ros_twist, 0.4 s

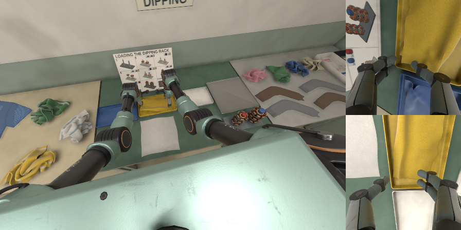R 603 -93 84, 0 7 -100, 100 0 0, 59, tips 0 -39 146, 12 38 147, -12 38 147. L 687 95 64, 40 -6 -91, -92 -2 -40, 31, tips 0 25 146, 12 -23 146, -12 -23 146. Base. Camera 118 -15 769, 47 -11 -88, -23 -97 0

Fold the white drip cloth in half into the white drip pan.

right_twist: {linear: {x: -0.003, y: -0.002, z: -0.003}, angular: {x: -0.02, y: 0.01, z: 0.00}}
right_gripper: {position: 0.073}
right_thumb: {thumb_x: 0.000, thumb_y: -0.015, thumb_z: 0.000}
right_index: {index_x: 0.000, index_y: 0.014, index_z: 0.000}
right_middle: {middle_x: 0.000, middle_y: 0.014, middle_z: 0.000}
left_twist: {linear: {x: -0.100, y: 0.005, z: 0.023}, angular: {x: 0.02, y: 0.47, z: -0.04}}
left_gripper: {position: 0.055}
left_thumb: {thumb_x: 0.000, thumb_y: 0.025, thumb_z: 0.000}
left_index: {index_x: 0.000, index_y: -0.024, index_z: 0.000}
left_middle: {middle_x: 0.000, middle_y: -0.024, middle_z: 0.000}
cmd_vel: {linear: {x: 0.000, y: 0.000}, angular: {z: 0.000}}
